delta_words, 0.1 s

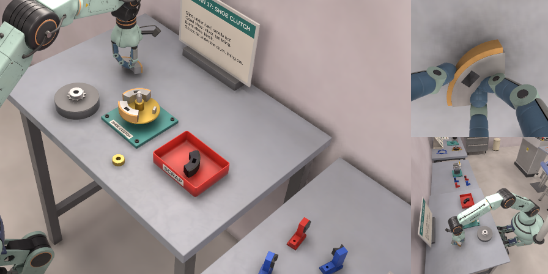R -172 1116 1411, 0 100 1, -35 0 -94, 13, tips 0 -34 145, 5 2 147, -4 1 146. Base. Camera 1155, 5 71 70, 100 -6 0

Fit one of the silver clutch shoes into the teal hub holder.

R up 31 ccw 9 open 34t500539478i457475444m542477445 B500500500
